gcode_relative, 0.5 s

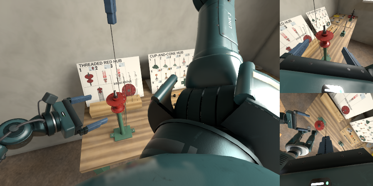R 380 -360 576, 4 0 -100, 34 -94 2, 1. L 373 -209 314, -17 -92 -34, -94 25 -21, 110. Base. Head -55 43. Camera 77 -68 659, 42 -60 -68, -82 -57 0

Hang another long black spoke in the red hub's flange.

T1 G91 G1 X-61.1 Y42.7 Z-8.5 A0.4 B-0.3 C-9.4 S0.3
